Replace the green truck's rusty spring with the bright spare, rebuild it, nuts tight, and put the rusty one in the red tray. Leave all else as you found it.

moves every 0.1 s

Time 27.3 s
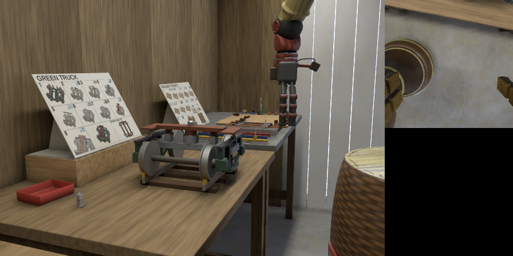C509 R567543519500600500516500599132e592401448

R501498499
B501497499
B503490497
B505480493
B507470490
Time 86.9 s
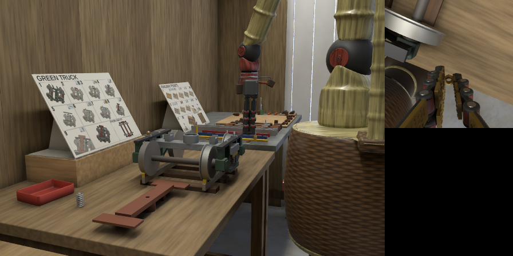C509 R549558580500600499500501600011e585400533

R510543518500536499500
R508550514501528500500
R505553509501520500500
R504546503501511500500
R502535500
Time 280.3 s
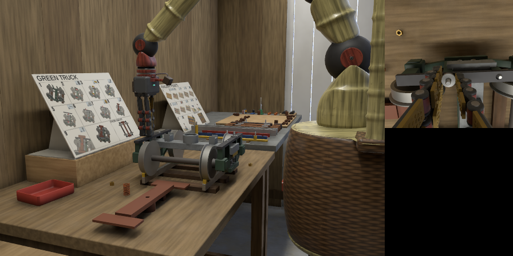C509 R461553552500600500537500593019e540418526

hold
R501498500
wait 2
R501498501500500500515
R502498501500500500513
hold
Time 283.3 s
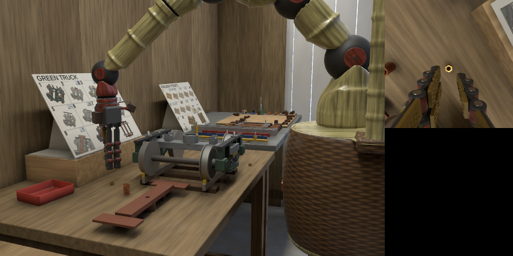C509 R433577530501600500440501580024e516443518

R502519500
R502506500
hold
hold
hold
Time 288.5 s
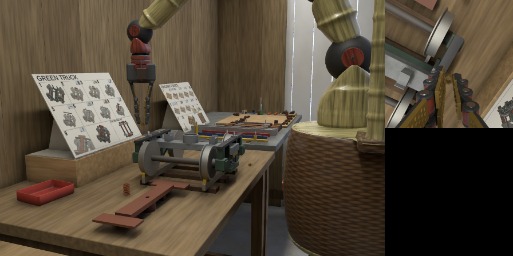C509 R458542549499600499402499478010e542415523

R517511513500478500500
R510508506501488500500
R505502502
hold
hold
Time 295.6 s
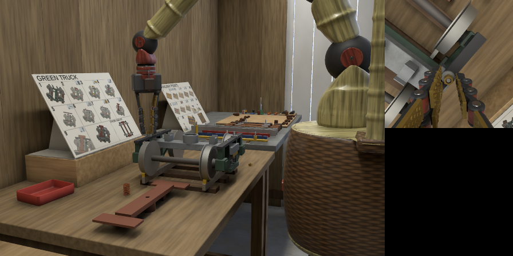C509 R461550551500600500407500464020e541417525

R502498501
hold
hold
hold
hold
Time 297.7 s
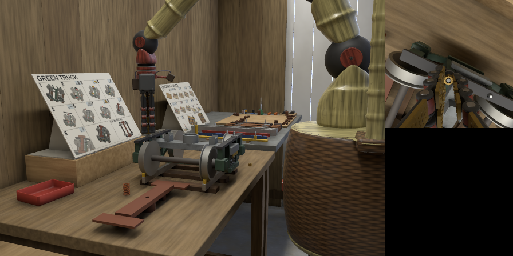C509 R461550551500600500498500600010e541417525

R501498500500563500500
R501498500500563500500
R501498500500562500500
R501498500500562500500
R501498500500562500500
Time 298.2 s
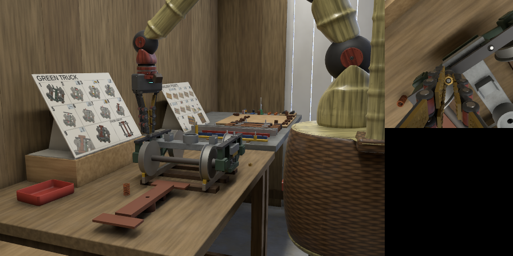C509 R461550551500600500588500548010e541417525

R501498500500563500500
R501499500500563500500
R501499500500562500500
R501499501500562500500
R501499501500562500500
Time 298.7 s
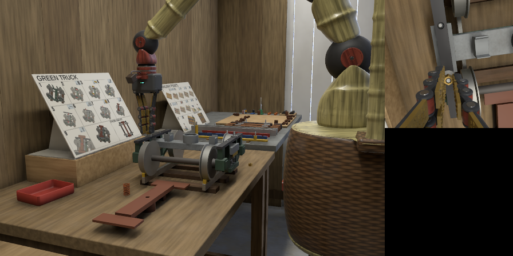C509 R461550551500600500583500444010e541417525

R501499501500563500500
R501499501500563500500
R501499501500562500500
R501499501500558500514
R501499501500538500510
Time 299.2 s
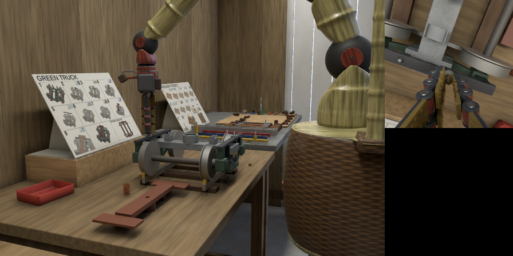C509 R461550551500600499493499400010e541417525

R501498501500516500500
hold
hold
hold
R502499500500496500500
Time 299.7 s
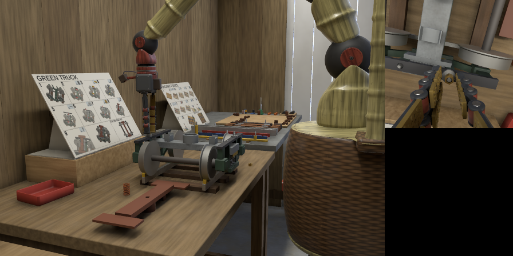C509 R461550551500600499487499401021e541417526

R502499500500476500500
R502498500500453500500
R501498500500440500500
R501498501500438501500
R501499501500438501500
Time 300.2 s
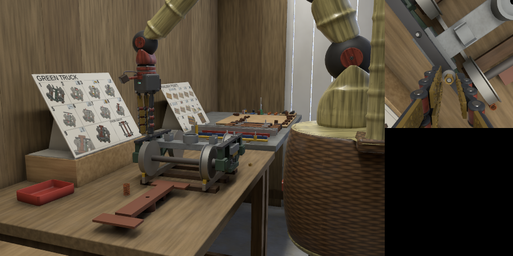C509 R461550551500600500567500425021e541417525

R502498501500438500500
R502498500500437500500
R501498500500437500500
R502499500500438500500
R501498501500438500500
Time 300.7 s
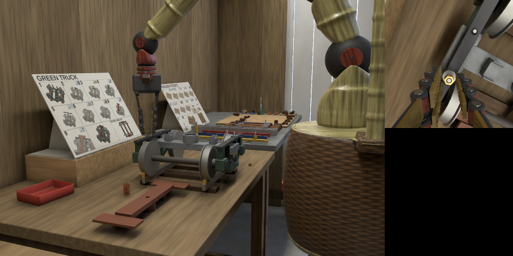C509 R461551551500600500597500525021e541417525

R502498501500438500500
R501498501500437500500
R502499500500437500500
R501498500500438500500
R501498500500438500500
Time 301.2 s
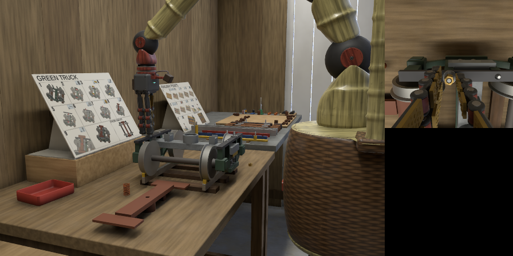C509 R461550551500600500523500597021e541417525

R501498501500438500500
R502499501500438500500
R502498501500438500500
R501498500500437500500
R501498500500437500500
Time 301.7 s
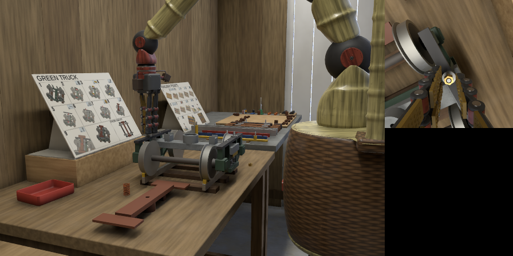C509 R461550551500600500424500565021e541417525

R501499500500438500500
R502499501500438500500
R502498501500438501500
R502498501500441501486
R501498500500462500500
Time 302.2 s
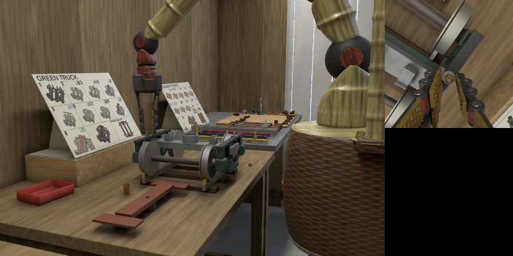C509 R461550551500600500406500467021e541417525

R501498500500484500500
hold
hold
hold
hold
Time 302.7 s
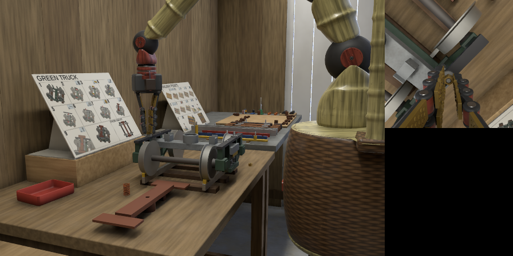C509 R461550551500600500408500461011e541417525

hold
hold
hold
hold
hold
R502498501500524500500
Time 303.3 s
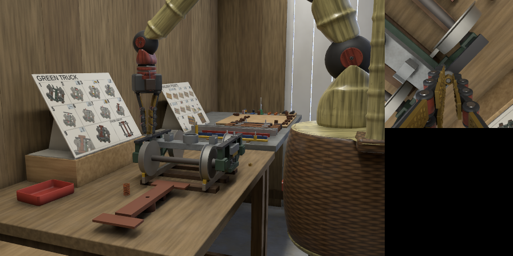C509 R461550551500600500408500462011e541417525

R502498501500548500500
R502498501500562500500
R502498501500562500500
R502498500499562500500
R502498500499562500500
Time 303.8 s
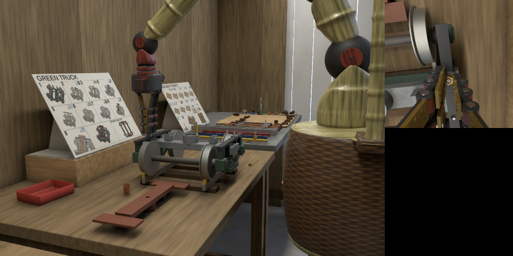C509 R461550551500600500416500554010e541417525

R502498500500563500500
R502498500500563500500
R502498500500563500500
R501498500500562500500
R501498500499562500500
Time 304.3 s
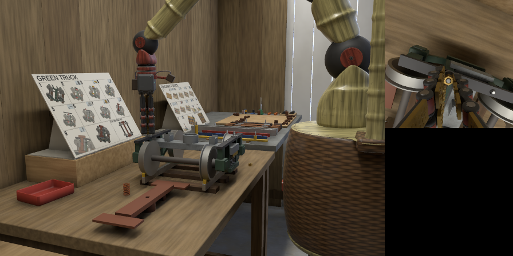C509 R461551551500600500509500600010e541417525

R501498500500562500500
R501498500500563500500
R501498500500563500500
R501498500500562501500
R501498500500562501500
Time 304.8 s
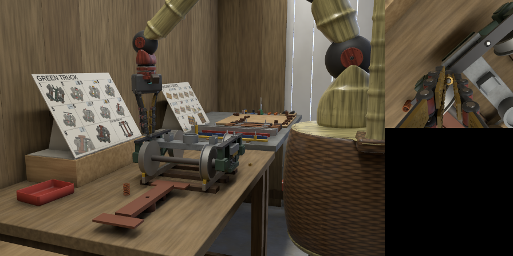C509 R461551551500600500593500538010e541417525

R501498500500562501500
R501498500500563500500
R501498501500563501500
R501498501500562501500
R501498501500562500500
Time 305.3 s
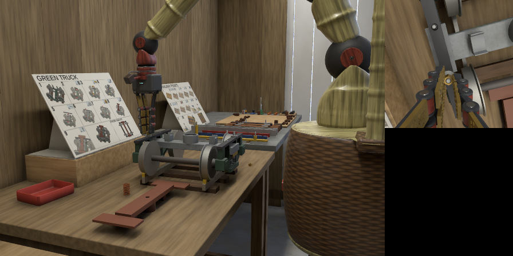C509 R461551551500600500576500435010e541417525

R501498501500562500500
R501498501500563500500
R501498501500559500514
R501498501500538500510
R501498501500515500500
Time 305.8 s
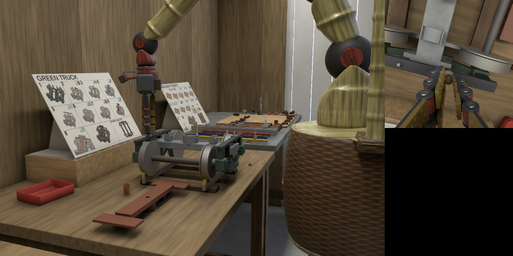C509 R461551551500600499489499401011e541417526

hold
R502499500500500500500
R502499500
R502499500500496500500
R501498500500476500500
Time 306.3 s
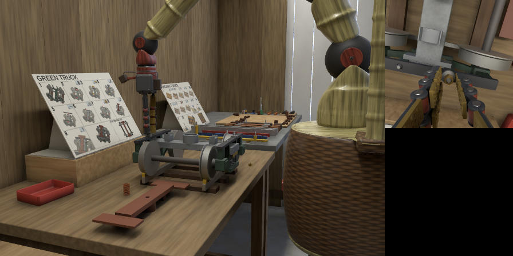C509 R461551551500600499489499401021e541417526

R501498501500453500500
R501498501500440501500
R502499500500438501500
R502499500500438500500
R502498500500438500500
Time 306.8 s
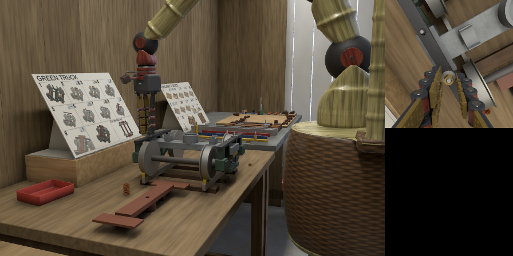C509 R461551551500600500574500433021e541417525

R501498501500438500500
R501498501500438500500
R501498501500437500500
R501498500500437500500
R502498500500438500500
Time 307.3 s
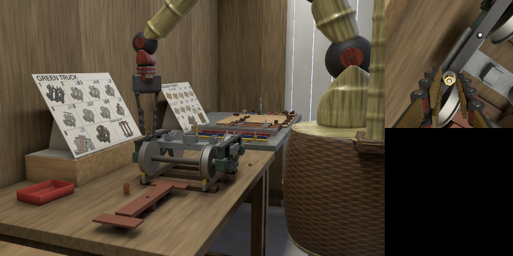C509 R461551551500600500594500535021e541417525

R502499500500438500500
R502499501499438500500
R501499501500437500500
R501498501500437500500
R501498500500438500500
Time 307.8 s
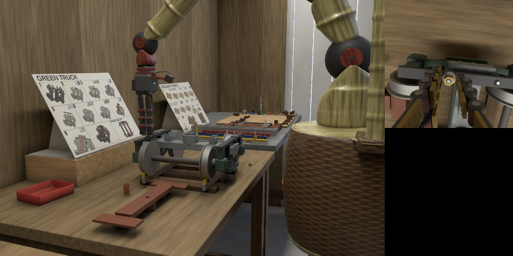C509 R461551551500600500512500599021e541417525

R502498500500438500500
R501498501500438500500
R502498501500437500500
R501498501500438500500
R502499500500438500500
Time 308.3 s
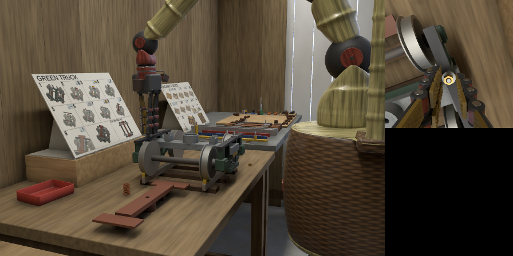C509 R461551551500600500417500556021e541417525

R501498500500438501500
R501498500499437500500
R501498501500441500486
R501499501500462500500
R502499500500484501500
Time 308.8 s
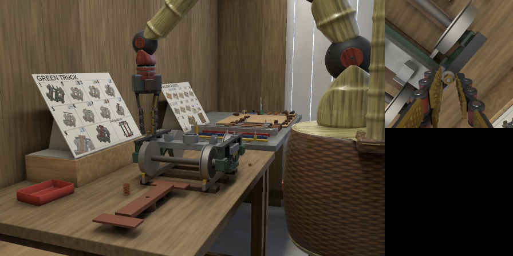C509 R461551551500600500407500464020e541417525

R502498500
R502498500500500500500
hold
hold
hold
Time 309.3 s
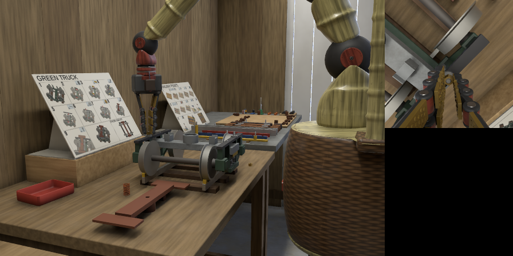C509 R461551551500600500408500461011e541417525

hold
hold
hold
hold
R502497501500524500500
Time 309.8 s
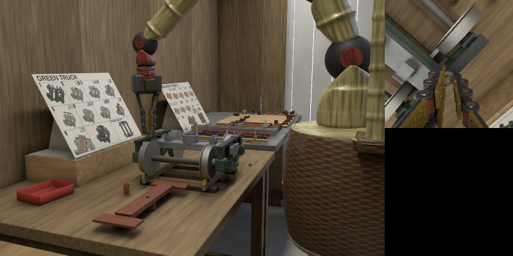C509 R461551551500600500407500463011e541417525

R502498501500549500500
R502498501500562500500
R502498501500562500500
R502498500500562500500
R502498500500562500500
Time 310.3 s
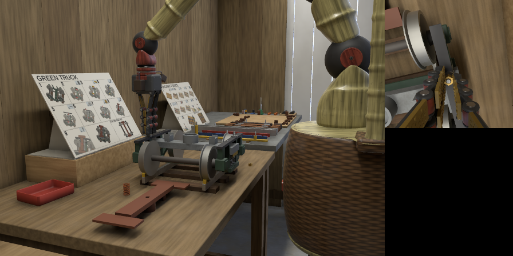C509 R461551551500600500422500563010e541417525

R502498500500562500500
R502498500500563500500
R502498500500563500500
R501498500500562500500
R501498500500562500500
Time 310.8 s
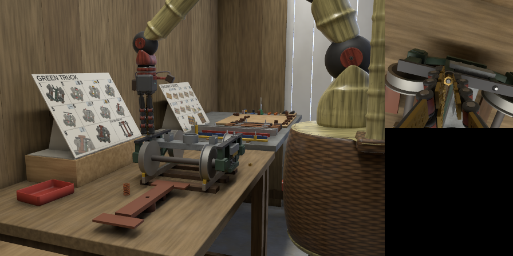C509 R461551551500600500520500598010e541417525

R501498500500562500500
R501498500500563500500
R501498500500563500500
R501498500500562500500
R501498500500562500500
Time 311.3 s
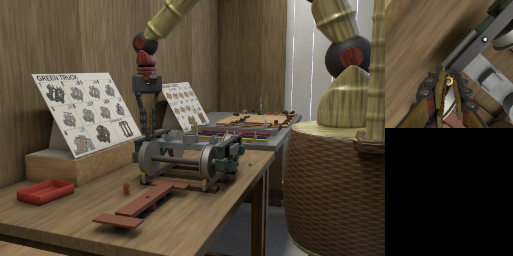C509 R461551551500600500596500528010e541417525

R501498500500562500500
R501498500500563500500
R501498500500563500500
R501498501500562500500
R501498501500562500500
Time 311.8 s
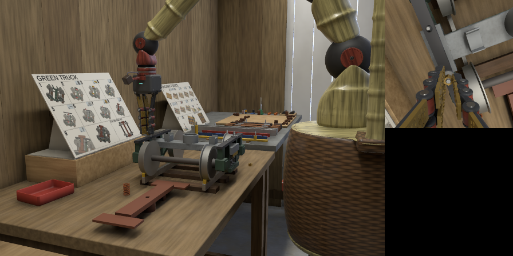C509 R461551551500600499569500428010e541417526

R501498501500562500500
R501498501500563500500
R501498501500559500514
R501498501500538500510
R501498501500516500500
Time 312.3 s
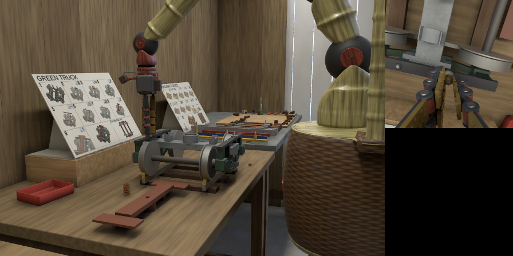C509 R461551551500600499488499401010e541417526

hold
hold
hold
R502498500500495500500
R502498500500475500500
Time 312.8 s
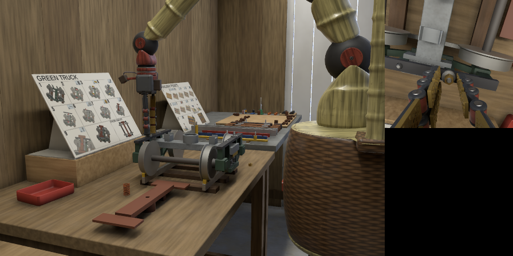C509 R461551551500600500492499400022e541417526

R502498500500453500500
R501499500500441500500
R501499501500438500500
R501498501500438500500
R502498501500437500500
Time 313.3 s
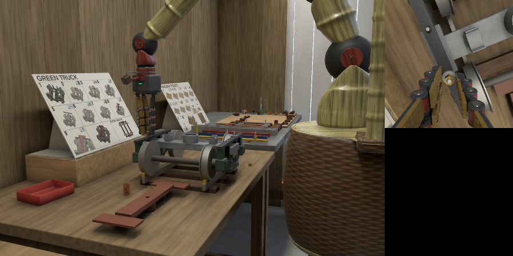C509 R461551551500600500581500441021e541417525

R502498500500437501500
R502498500500438500500
R501498500500438500500
R501498501500438500500
R501499501499438500500
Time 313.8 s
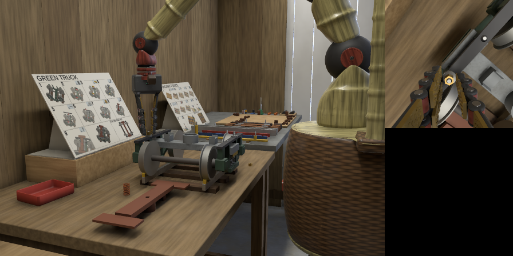C509 R461551551500600500589500545021e541417525

R502498501500438500500
R501498500500437500500
R502498500500437500500
R501499500500438500500
R501499501500438500500
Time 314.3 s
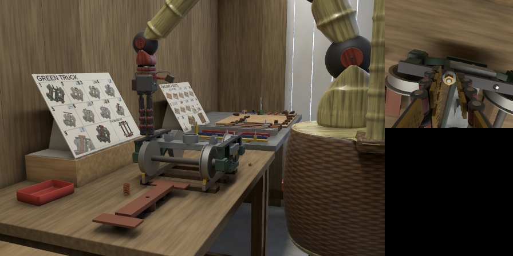C509 R461551551500600500501500600021e541417525

R501498501500438500500
R502498501500437500500
R502498500500437500500
R502499500500438500500
R501498500500438500500
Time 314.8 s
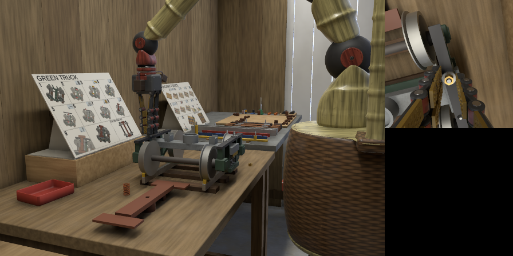C509 R461551551500600500412500547021e541417525

R501498501500438500500
R501498501500437501500
R501499501499441500486
R502498500500462500500
R501498500500485500500
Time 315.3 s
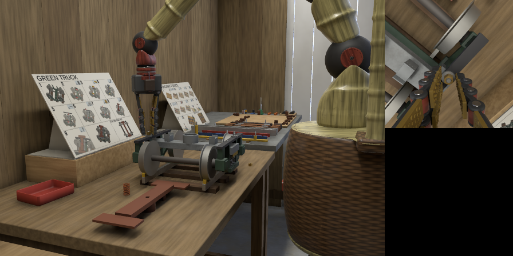C509 R461551551500600500407500462020e541417525

hold
hold
hold
hold
hold
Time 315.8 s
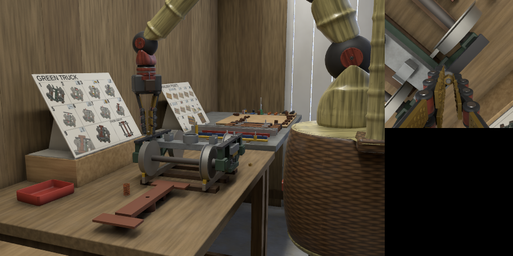C509 R461551551500600500408500462011e541417525

hold
hold
hold
hold
R502498501500522500500
R502498501500545500500
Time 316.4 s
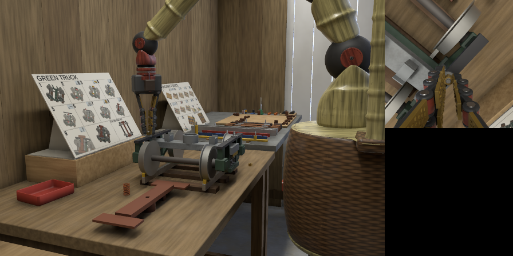C509 R461551551500600500404500471011e541417525

R502498501500558500500
R502498501500558500500
R502498500500558500500
R502498500500559500500
R502498500500559500500
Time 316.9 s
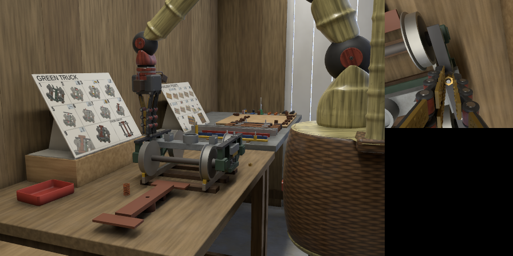C509 R461551551500600500425500566011e541417525

R502498500500559500500
R502498500500558500500
R501498500500558500500
R501498500500559500500
R501498500500559500500
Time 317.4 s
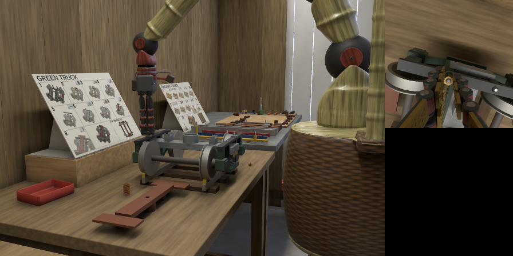C509 R461551551500600500517500598010e541417525

R501498500500558500500
R501498500500558500500
R501498500500559500500
R501498500500559500500
R501498500500559500500
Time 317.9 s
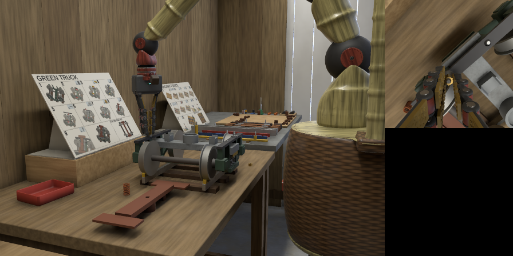C509 R461551551500600500593500536010e541417526

R501498500500558500500
R501498500500558500500
R501498500500559500500
R501498501500559500500
R501498501500559500500
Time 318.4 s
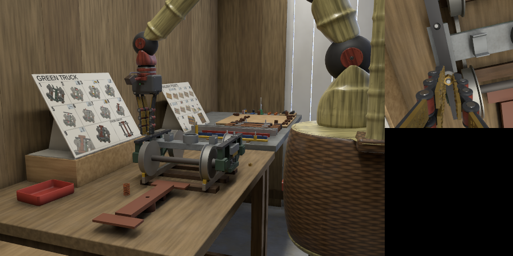C509 R461551551500600500579500439010e541417525

R501498501500559500500
R501498501500555500500
R501498501500536500500
R501498501500516500500
hold
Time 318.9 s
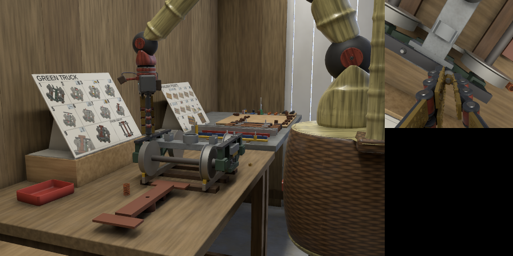C509 R461551551500600499520499402011e541418526

hold
R501498501501501501514
R501498501501501501513
hold
R501498501500501500500
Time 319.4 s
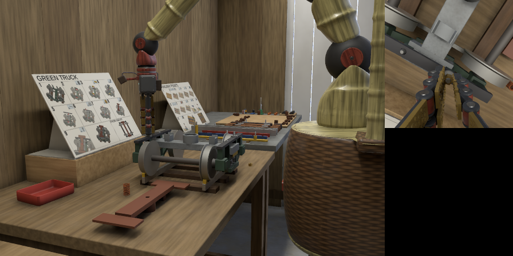C509 R461551551500600500520500402011e541417525

hold
R502499501
hold
hold
hold
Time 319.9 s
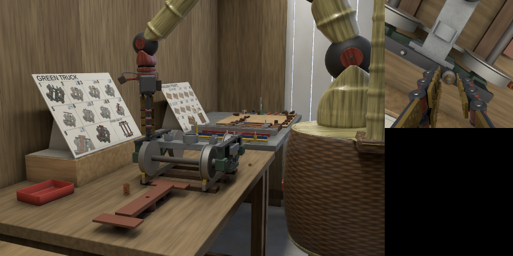C509 R461551551500600500519500402024e541417526

hold
R501486500
R503475501500499500500
R508471503500494500500
R518479506500488500500
R528482511500479500500
